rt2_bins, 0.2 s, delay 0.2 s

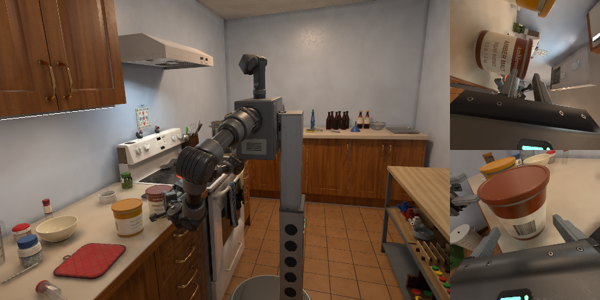R 456 254 973, 47 80 -37, 87 -50 0, 110. L 407 378 1036, 71 -71 0, 0 0 100, 33. Base. Camera -212 1351 1495, 31 -92 -22, -95 -31 -4

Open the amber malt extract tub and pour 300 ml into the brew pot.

0 133 138 122 128 128 128 0 128 128 128 128 128 128 179 128 128 128
